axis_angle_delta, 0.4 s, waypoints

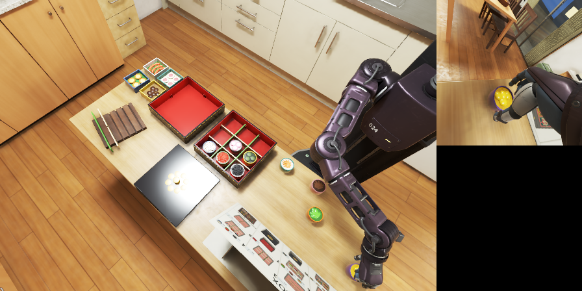R 444 293 48, 0 0 -100, 52 85 0, 43, tips 13 1 105, 13 77 106, 5 36 62, -8 33 55, -18 33 50. Base. Camera 824 19 879, -27 -38 -89, -83 56 2

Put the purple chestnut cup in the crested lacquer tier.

position: 0.1 -0.1 -1.6; rotation: 0.14 -0.52 -0.84 0.1; gripper: 4.3; thumb: 0.0 0.0 0.0; index: 0.0 0.1 0.0; middle: 0.0 0.1 -0.1; little: 0.0 0.0 0.0
base: 0.0 0.0 0.0
